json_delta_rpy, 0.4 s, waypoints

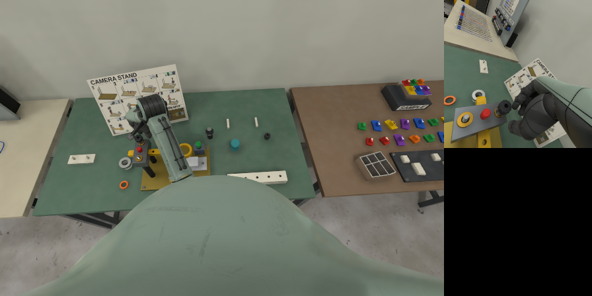R 584 281 240, 0 1 -100, 69 72 0, 22, tips 20 34 149, 31 78 150, 7 73 148, -13 49 80. Base. Camera 98 -9 942, 49 -3 -87, -6 -100 0

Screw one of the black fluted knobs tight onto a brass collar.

{"arm": {"position": {"x": -17.8, "y": 39.5, "z": 1.1}, "rotation": {"roll": -0.2, "pitch": -0.3, "yaw": -0.1}, "grip": 0.22, "thumb": {"thumb_x": 0.2, "thumb_y": 0.5, "thumb_z": 0.1}, "index": {"index_x": 0.0, "index_y": -0.3, "index_z": -0.5}, "middle": {"middle_x": 0.7, "middle_y": 4.0, "middle_z": 1.1}, "ring": {"ring_x": 0.0, "ring_y": 0.0, "ring_z": -1.3}}}
